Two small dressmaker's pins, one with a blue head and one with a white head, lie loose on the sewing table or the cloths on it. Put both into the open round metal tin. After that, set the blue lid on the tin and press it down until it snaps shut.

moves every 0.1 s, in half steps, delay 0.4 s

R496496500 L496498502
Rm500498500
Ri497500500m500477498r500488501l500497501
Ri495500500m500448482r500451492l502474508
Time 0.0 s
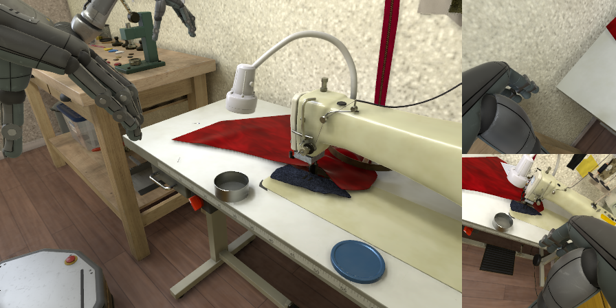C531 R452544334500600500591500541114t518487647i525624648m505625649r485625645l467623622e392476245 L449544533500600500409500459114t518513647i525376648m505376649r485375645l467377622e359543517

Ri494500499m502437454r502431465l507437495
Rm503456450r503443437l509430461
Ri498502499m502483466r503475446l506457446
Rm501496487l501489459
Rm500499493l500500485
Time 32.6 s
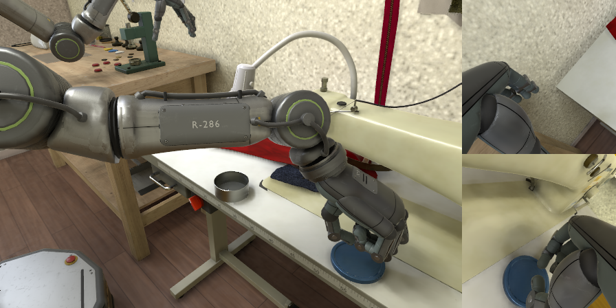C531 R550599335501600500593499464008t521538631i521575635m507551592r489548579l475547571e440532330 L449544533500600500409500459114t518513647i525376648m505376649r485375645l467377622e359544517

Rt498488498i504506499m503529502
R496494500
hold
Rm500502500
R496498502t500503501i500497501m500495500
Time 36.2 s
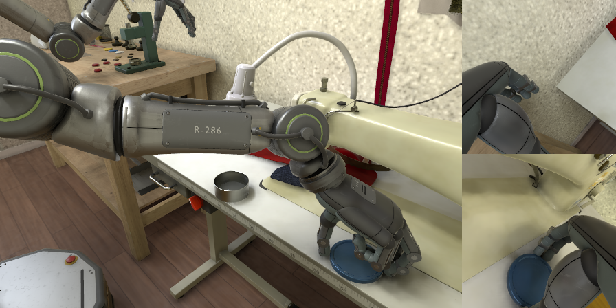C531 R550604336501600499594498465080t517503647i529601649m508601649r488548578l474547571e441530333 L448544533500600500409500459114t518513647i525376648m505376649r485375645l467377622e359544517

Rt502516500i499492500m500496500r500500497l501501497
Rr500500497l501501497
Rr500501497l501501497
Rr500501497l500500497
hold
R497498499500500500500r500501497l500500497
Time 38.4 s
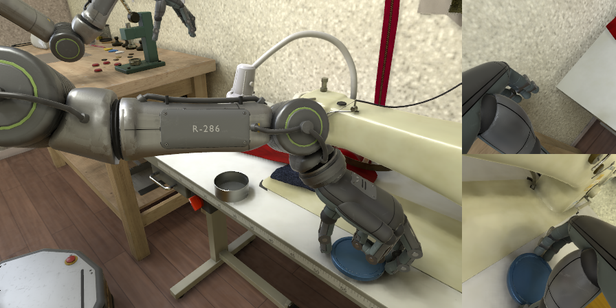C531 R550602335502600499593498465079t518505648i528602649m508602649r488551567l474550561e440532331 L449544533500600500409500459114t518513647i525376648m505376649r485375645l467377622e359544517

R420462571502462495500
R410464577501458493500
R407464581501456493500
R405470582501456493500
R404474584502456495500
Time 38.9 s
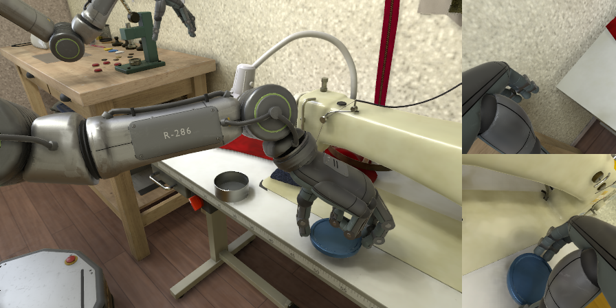C531 R539596345505600500598495482079t517505648i528602649m508602649r488551567l474550561e428543323 L449544533500600500409500459114t518513647i525376648m505376649r485375645l467377622e359544517

R403482587502456495500
R403486587502456495500
R407492585503456492500
R412498583503458492500
R421504574502462495500
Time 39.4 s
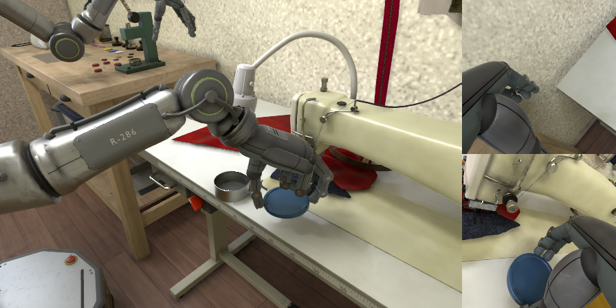C531 R520590362511599502598489514079t517505648i528602649m508602649r488551567l474550561e413554318 L449544533500600500409500459114t518513647i525376648m505376649r485375645l467377622e359543517

R434508564503468497500
R450508551501476497500
R463508536501482497500
R477504523
hold
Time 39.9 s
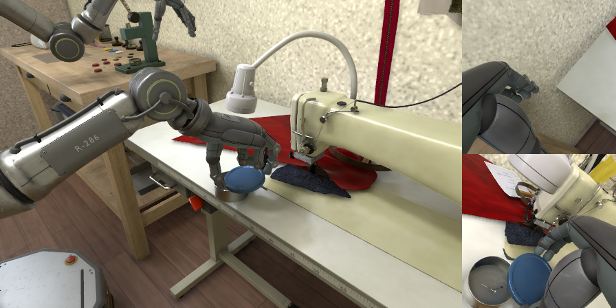C531 R503590379515599507590484541079t517505648i528602649m508602649r488551567l474550561e401562321 L449544533500600500409500459114t518513647i525376648m505376649r485375645l467377622e359543517

hold
hold
hold
hold
hold
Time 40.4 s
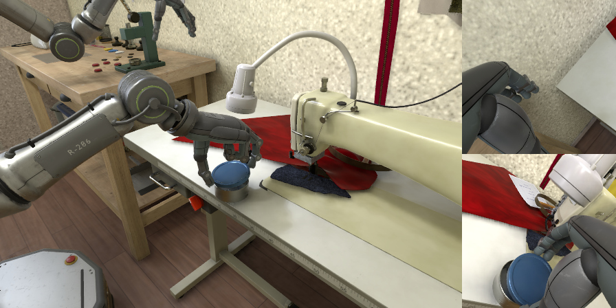C531 R498591384515599508586483548079t517505648i528602649m508602649r488551567l474550561e398564323 L449544533500600500409500459114t518513647i525376648m505376649r485375645l467377622e359543517

R499500498
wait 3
R494506507
R492514512
R491522515
R492522512
R497516508
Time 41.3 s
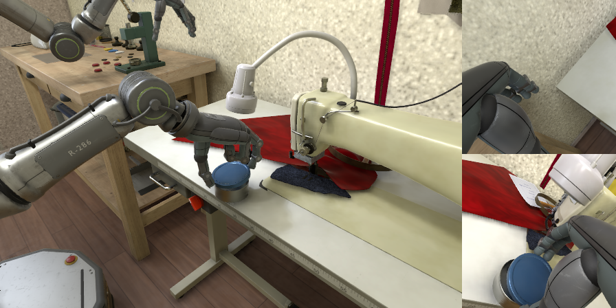C531 R498591384515599508586483548079t517505648i528602649m508602649r488551567l474550561e398564323 L449544533500600500409500459114t518513647i525376648m505376649r485375645l467377622e359543517

R502508505
R507500506
R509498505500498500500
R509500505499498503500
R509500505496500506500
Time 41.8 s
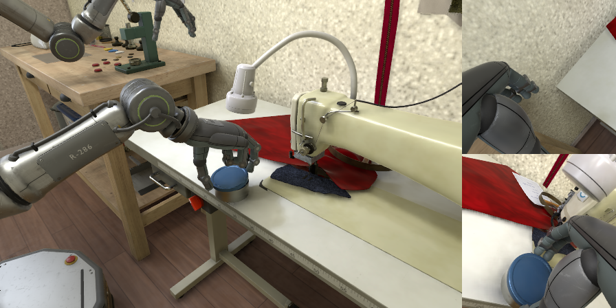C531 R497596386515599508586483548079t517505648i528602649m508602649r488551567l474550561e396565326 L449544533500600500409500459114t518513647i525376648m505376649r485375645l467377622e359543517

R507502506495500509500
R508500508495500509500
R507502506495500509500
R506502504494500511500
R506502504494500511500
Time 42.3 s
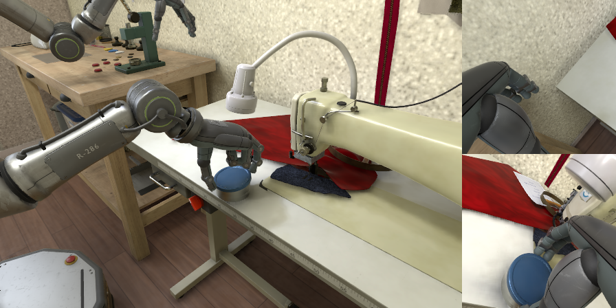C531 R499596387513599507586485548079t517505648i528602649m508602649r488551567l474550561e399564328 L449544533500600500409500459114t518513647i525376648m505376649r485375645l467377622e359543517

R506502504493500510500
R503502503494500507500
R503502503496500506500
hold
hold
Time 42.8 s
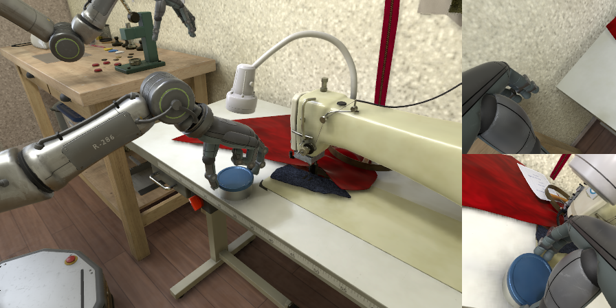C531 R501597388505600503587494549079t517505648i528602649m508602649r488551567l474550561e404562331 L449544533500600500409500459114t518513647i525376648m505376649r485375645l467377622e359543517

hold
Rt501511501i500493500m500497500
Rt500504500i500498500m500499500
Rt500499500i500501500m500501500
hold
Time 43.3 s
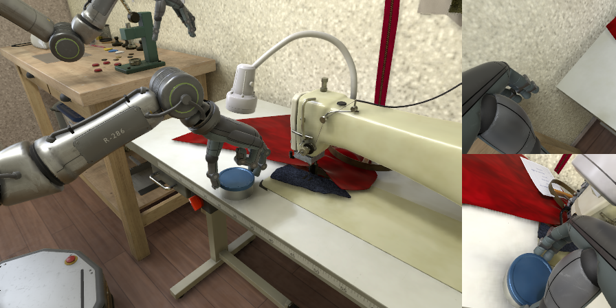C531 R501597388501600501587498549082t517503647i528602649m508603649r488551567l474550561e406561332 L449544533500600500409500459114t518513647i525376648m505376649r485375645l467377622e359543517

R497500499i500501500m500501500
Rt500499500i500501500m500501500
Rt500498500i500503500m500503500
Rt500497500m500503500
Rt500499500i500503500m500503500r500499502l500499502
Rt501502500i500502500m500502500r500500504l501497506
Rr500498504l501498504
R498494501t501503500r501496505l501498504
R498488501r501497505l501498503
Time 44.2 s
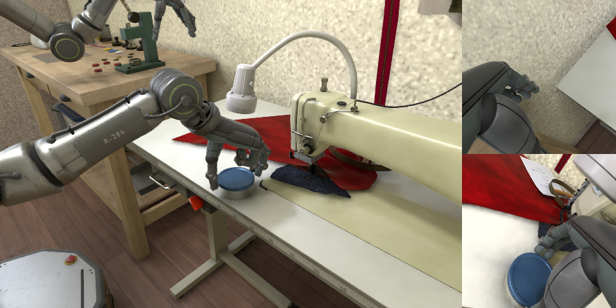C531 R501598388502600501587498549088t517500647i528606649m508606649r488551567l473550561e406562332 L449544533500600500409500459114t518513647i525376648m505376649r485375645l467377622e359543517

R498484501l501499503
R498482501t500503501i500499500m500498501r500501505l501500504
R497484499i500495500m500495501l500501503
R499484498i500492500m500491500
R499488498t500499500i500490500m500490500
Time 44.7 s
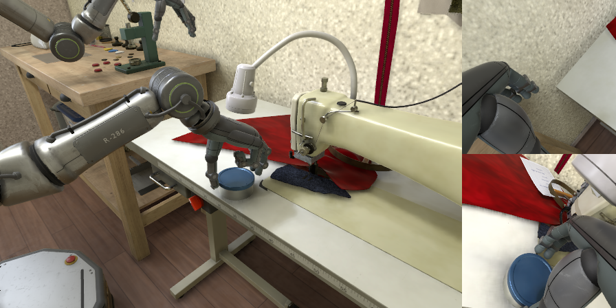C531 R501597388502600501587498549086t518503647i528607649m508607649r489547575l475546568e406561332 L449544533500600500409500459114t518513647i525376648m505376649r485375645l467377622e359543517

Ri500489500m500489500
Rt500501500i499500500m500499500
Rt500508500i499500500m500499499r500500499l501500499
Rt500502500i500497500m500497500r499500500l501500500
Rm500495500
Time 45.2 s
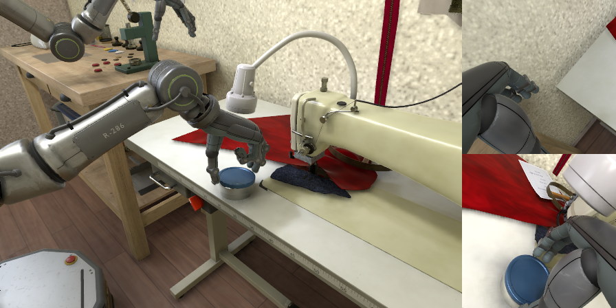C531 R501594388502600501587498549072t518505648i528595649m508595649r489548579l474547571e407561332 L449544533500600500409500459114t518513647i525376648m505376649r485375645l467377622e359543517

R498498501i500495500m500496500
R501500502t500506500i500499500m500499500
R501502502t500501500i500499500m500499500
R501504502t500504500i500499500
R498508501t500504500i500497500m500497500
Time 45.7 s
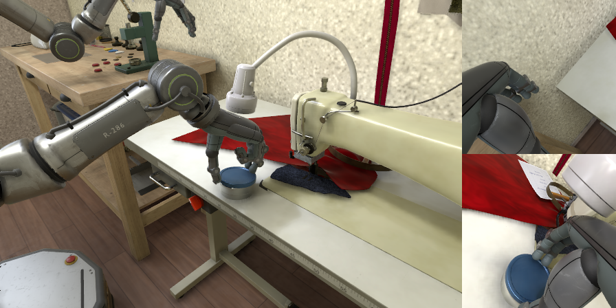C531 R501594388502600501587498549065t518507648i528591649m508590649r488548579l475547571e407561332 L449544533500600500409500459114t518513647i525376648m505376649r485375645l467377622e359544517

R498510501t501507499i500496499m500496499r500500497l500500497
R498514501
R497518499t501508500i500497500r500500496l500500497
R497522499t500509500i500498500m500496500r500500497l501501497
R497526499t501510500i500498500r500500497l501501497
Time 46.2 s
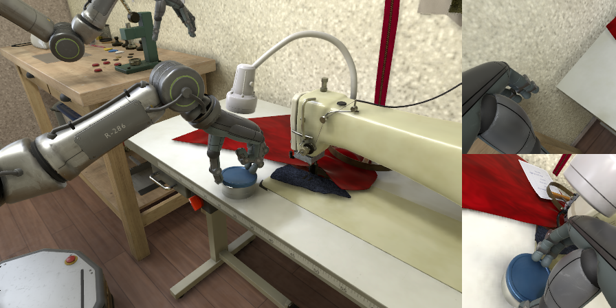C531 R502595388502600501587498549060t518510648i528588649m508589649r488548578l475547570e407561332 L448544533500600500409500459114t518513647i525376648m505376649r485375645l467377622e359543517

R497530497t501512500i500498500m500496500r500501497l501501497
R497534497
R497540497t501515500i500497500m500496500r500501497l500501497
R495544498
R494548496m500496500r500501497l500501498
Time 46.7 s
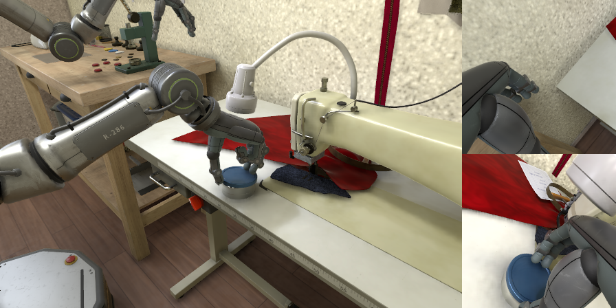C531 R502595389504600501587496549059t517509648i528585649m507587648r488548572l475548565e407561333 L448544533500600500409500459114t518513647i525376648m505376649r485375645l467377622e359543517

R494552496
R502502499500500500500
R502502499r500501498l500500499
hold
hold
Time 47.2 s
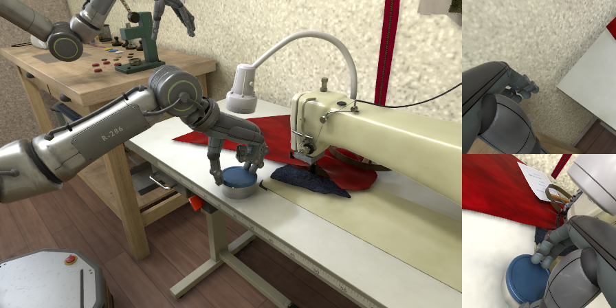C531 R502596389505600502587494549059t517507648i528583648m507585647r488549568l474549562e407561333 L448544533500600500409500459114t518513647i525376648m505376649r485375645l467377622e359543517

L495496498
Rt501515499i499494499m500495500r499501500
R497506499
Rt500509499i500496500m500496500
Rt500505499i500500501m500498500
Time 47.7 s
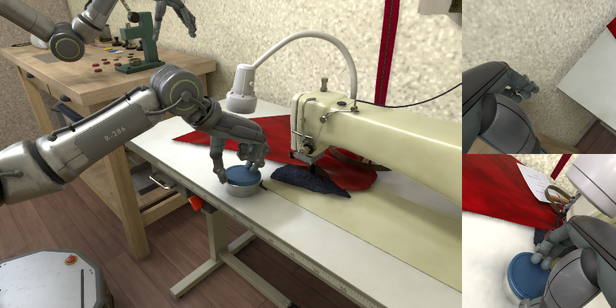C531 R503595389505600502587494549051t518515648i528584649m507584647r488550567l474549561e407561333 L449544534500600500409500459114t518513647i525376648m505376649r485375645l467377622e359543517

Rt500503500i501502501m500500501r500500501l501500501
Rt500502500r500499502l501499502
Rm500501501r500499504l501499503
Rt499501500i500503500r500499504l501499503
Rr500499504l501499503
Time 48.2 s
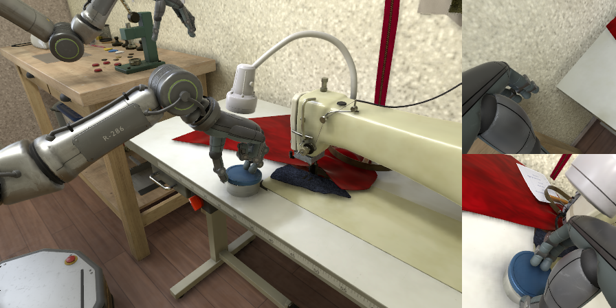C531 R503595389506600502587494549046t519517648i527580649m508582648r488551567l474549561e407561333 L448544533500600500409500459114t518513647i525376648m505376649r485375645l467377622e359544517

Rm500502501r500499503l501499503
Rr500499503l500499503
R497506497t500501500i500501501
Rr500500502
Rl501500501
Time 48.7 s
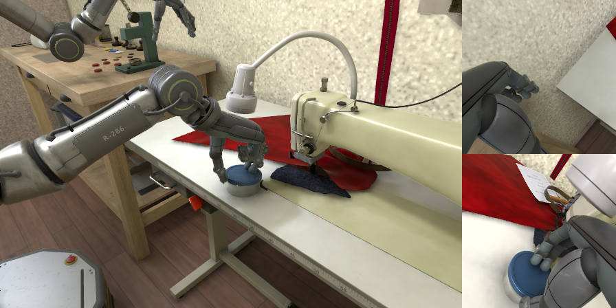C531 R503595389506600502587494549048t518516648i528582649m507581648r488549573l475547567e406561333 L448544533500600500409500459114t518513647i525376648m505376649r485375645l467377622e359544517

hold
Rr500500501
Rl500500501
hold
hold
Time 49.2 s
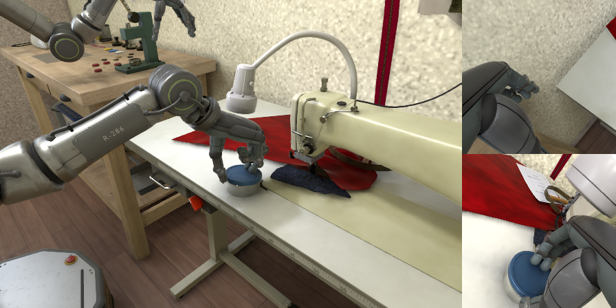C531 R503595389506600502587494549048t518516648i528582649m507582648r488549576l475547569e406561332 L448544534500600500409500459114t518513647i525376648m505376649r485375645l467377622e359544517

Rr500499501
hold
hold
hold
hold
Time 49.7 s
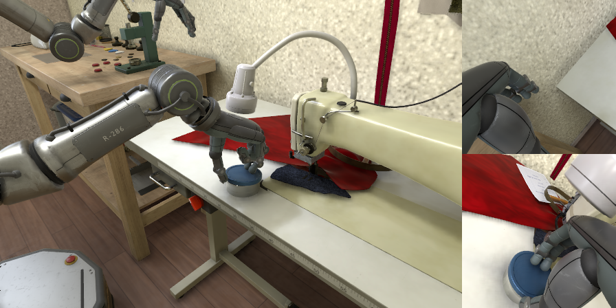C531 R503595389506600502587494549049t518516648i528582649m507582648r488548577l474547570e406561332 L448544534500600500409500459114t518513647i525376648m505376649r485375645l467377622e359544517

hold
hold
hold
hold
hold
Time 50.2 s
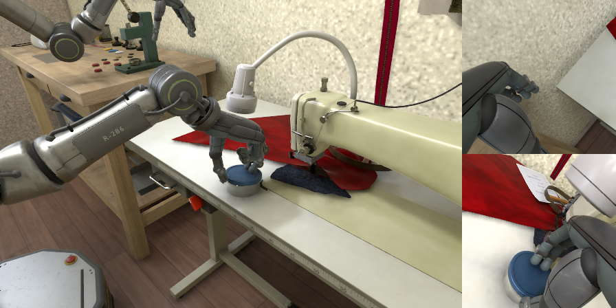C531 R503595389506600502587494549048t518516648i528582649m507582648r488548577l474547570e406561332 L448544534500600500409500459114t518513647i525376648m505376649r485375645l467377622e359544517

hold
hold
hold
hold
hold
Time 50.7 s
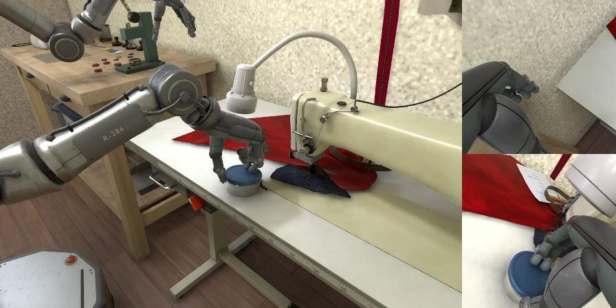C531 R503595389506600502587494549049t518516648i528582649m507582648r488548577l474547570e406561332 L448544534500600500409500459114t518513647i525376648m505376649r485375645l467377622e359544517

hold
hold
hold
hold
hold
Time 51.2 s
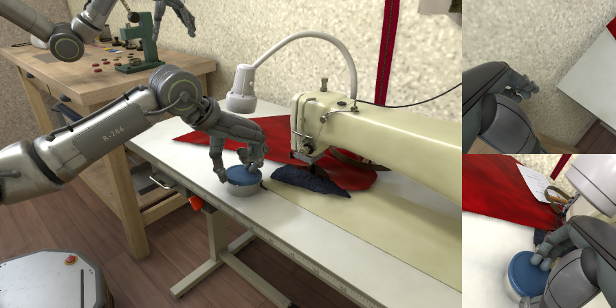C531 R503595389506600502587494549048t518516648i528582649m507582648r488548577l474547570e406561332 L448544534500600500409500459114t518513647i525376648m505376649r485375645l467377622e359544517

hold
hold
hold
hold
hold
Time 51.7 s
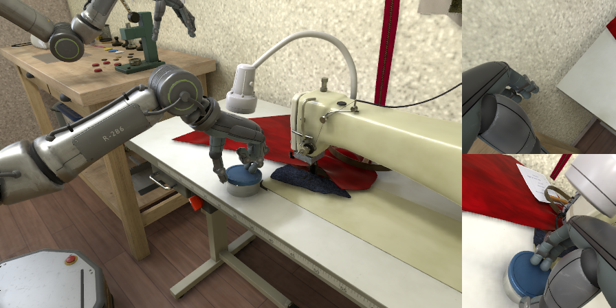C531 R503595389506600502587494549048t518516648i528582649m507582648r488548577l474547570e406561332 L448544534500600500409500459114t518513647i525376648m505376649r485375645l467377622e359544517

hold
hold
hold
hold
hold
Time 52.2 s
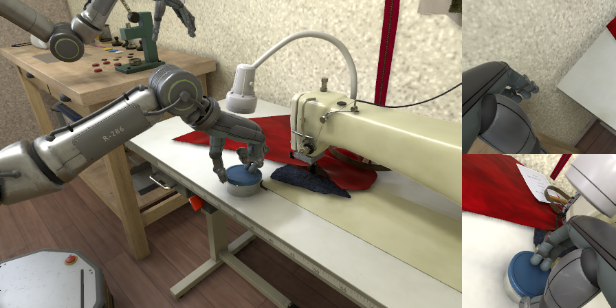C531 R503595389506600502587494549048t518516648i528582649m507582648r488548577l474547570e406561332 L448544534500600500409500459114t518513647i525376648m505376649r485375645l467377622e359544517

hold
R494508496499500503500i500502500m500503501
R491508495t500502500i501505500m500506501l501500501
R485508491498500505500t500503500i501509500m500509501r500500501
R482508488i500509500m500510501
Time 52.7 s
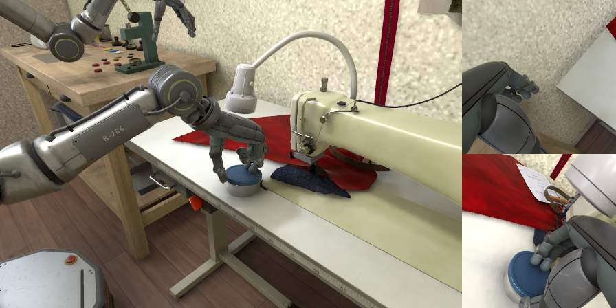C531 R503595389506600502587494549048t518516648i528582649m507582648r488548577l474547570e406561332 L448544534500600500409500459114t518513647i525376648m505376649r485375645l467377622e359544517

R478508486499502507500i500508500m500509502
R476508486499502507500i500505500m500507502
R474508485i500501500m500505502
R474510485498500505500i500499500
R474510485498500505500
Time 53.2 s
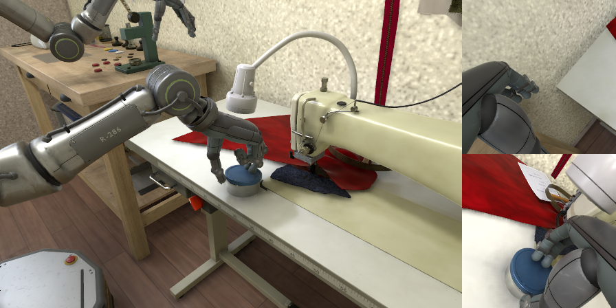C531 R501595388504600502587495549056t518518648i528592649m507591648r488548578l475547571e405562331 L448544534500600500409500459114t518513647i525376648m505376649r485375645l467377622e359544517

R476512486m500494501
Rm500493500
Rm500492500
Rm500490499
Rm500490499
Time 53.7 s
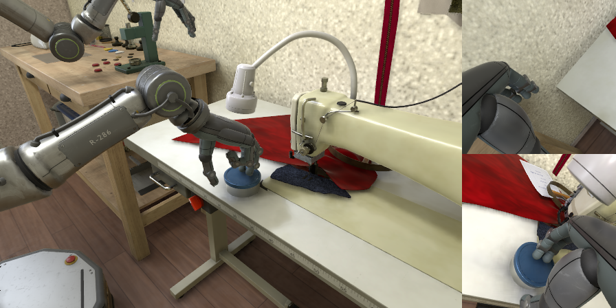C531 R497595386503600502587497549060t518518648i528593649m507600650r488548578l475547571e402563329 L448544534500600500409500459114t518513647i525376648m505376649r485375645l467377622e359544517

Rm500491499
hold
hold
R485496487
R474486476
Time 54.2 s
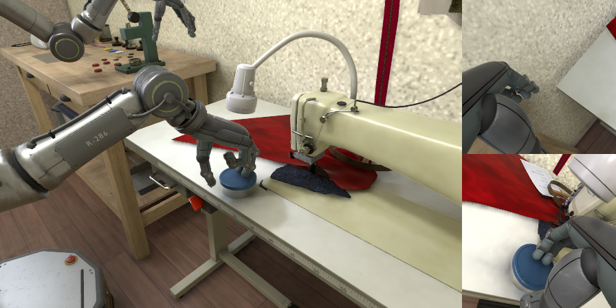C531 R496595386503600502587497549057t518519648i528593649m508594649r488548578l475547571e402563328 L448544534500600500409500459114t518513647i525376648m505376649r485375645l467377622e359544517

R454474457
R436464441t500499500i500501500m500504500 L497496499
R418460425t499495500i500505500m500509500
R411458419t500492500i500508500m500512500
R418460425t500490500i500510500m500512500
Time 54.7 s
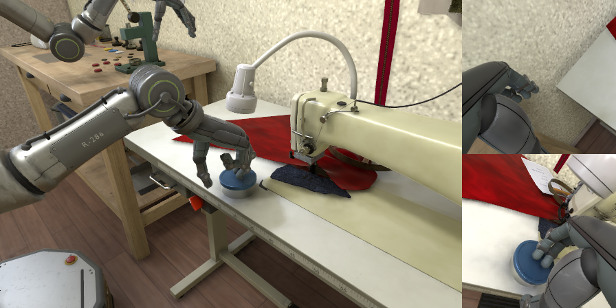C531 R493594382502600501587498549054t518518648i528593649m507588649r488548578l475547571e400563325 L449544533500600500409500459114t518513647i525376648m505376649r485375645l467377622e359544517

R430466435t500489500i500510500m500512500
R448474453t500489500i500510500m500511500
R464480468t500489500i500510500m500510500
R479488483
hold
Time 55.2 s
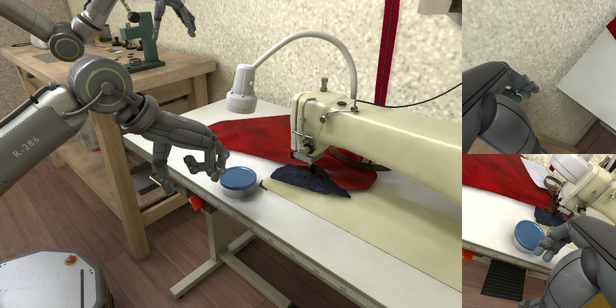C531 R477586367502600501587498549079t518507648i528605649m508604649r488548578l475547571e390561304 L448544533500600500409500459114t518513647i525376648m505376649r485375645l467377622e359543517

hold
hold
hold
hold
hold
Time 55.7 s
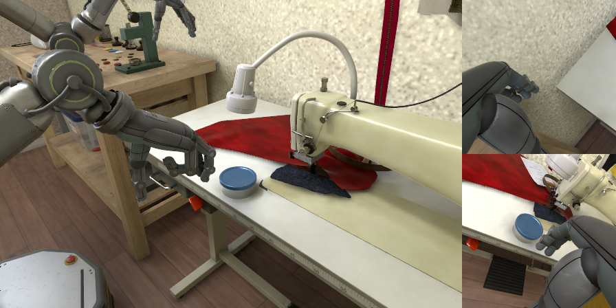C531 R472583363501600501587498549100t518496648i528614649m508614649r488548578l475547571e388559298 L449544533500600500409500459114t518513647i525376648m505376649r485375645l467377622e359543517

hold
hold
hold
hold
hold
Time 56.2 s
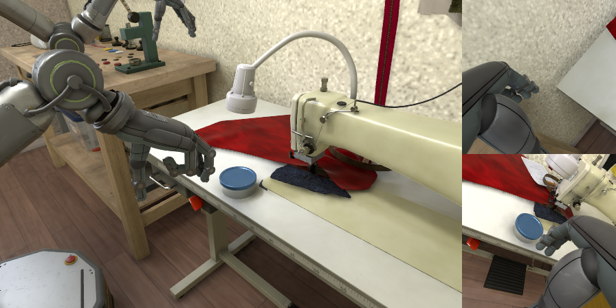C531 R472583362501600501587499549100t518496648i528614649m508614649r488548578l475547571e388559298 L449544533500600500409500459114t518513647i525376648m505376649r485375645l467377622e359543517

hold
hold
hold
hold
hold
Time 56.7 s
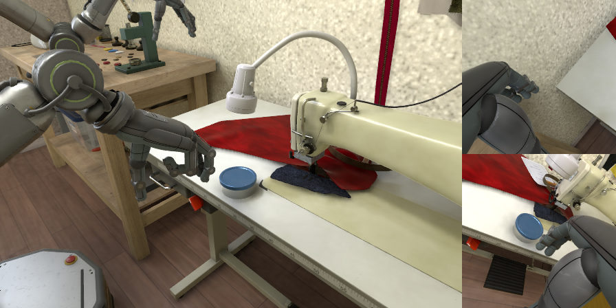C531 R472583362501600501587499549100t518496648i528614649m508614649r488548578l475547571e388559298 L449544533500600500409500459114t518513647i525376648m505376649r485375645l467377622e359543517

done
